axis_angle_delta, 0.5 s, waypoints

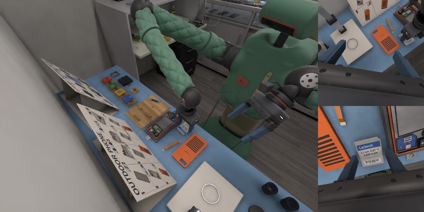R 563 -89 850, 0 0 -100, -4 -100 0, 63. L 552 115 1067, 62 -27 -73, -65 -70 -29, 110. Base. Camera 914 156 1483, -40 -52 -75, -77 64 -4

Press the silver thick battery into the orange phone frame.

right position: 0.0 0.3 -1.0; rotation: 0.10 -0.14 -0.99 0.3
left position: 0.0 -0.1 0.0; rotation: 0.98 0.20 0.01 0.1
base: 0.0 0.0 0.0
